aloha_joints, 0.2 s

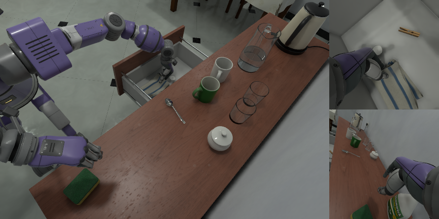R joints 147 27 -87 108 -100 54 -138, 509 99 1033, 17 20 -97, 62 74 26, 21, tips 15 22 124, 15 73 125, 7 43 74, -10 40 66. L joints -15 76 22 54 102 -60 42, 235 673 635, 3 -60 -80, -2 -80 60, 0, tips 13 -37 125, 17 -53 126, 6 -45 63, -10 -43 56. Torso joints 279. Camera 728 101 1545, -32 41 -85, 70 71 8
[-0.258, 1.331, 0.389, 0.938, 1.781, -1.053, 0.734, 0.00, 0.013, -0.037, 0.125, 0.017, -0.053, 0.126, 0.006, -0.045, 0.063, -0.010, -0.043, 0.056, 2.560, 0.464, -1.514, 1.888, -1.754, 0.937, -2.401, 0.22, 0.015, 0.022, 0.124, 0.015, 0.073, 0.125, 0.007, 0.043, 0.074, -0.010, 0.040, 0.066, 0.279]

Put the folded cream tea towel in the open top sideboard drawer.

[-0.236, 1.336, 0.368, 0.921, 1.788, -1.058, 0.723, 0.00, 0.015, -0.036, 0.123, 0.016, -0.056, 0.125, 0.006, -0.044, 0.069, -0.010, -0.042, 0.061, 2.560, 0.464, -1.514, 1.888, -1.754, 0.937, -2.401, 0.22, 0.015, 0.022, 0.124, 0.015, 0.072, 0.125, 0.007, 0.044, 0.074, -0.010, 0.040, 0.066, 0.279]
